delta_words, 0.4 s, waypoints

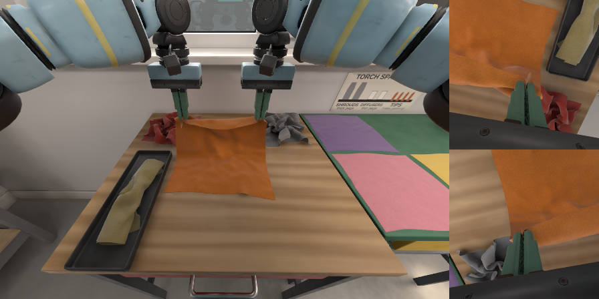R 95 209 372, -1 100 -6, -100 -1 1, 3. L -113 210 377, -1 100 -7, -100 -1 1, 2. Base. Head 0 42. Camera 1149, 0 67 74, 100 0 0

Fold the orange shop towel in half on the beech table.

R left 1 down 18 near 27 tipaway 0 open 3 L left 1 down 17 near 25 tipaway 0 close 2
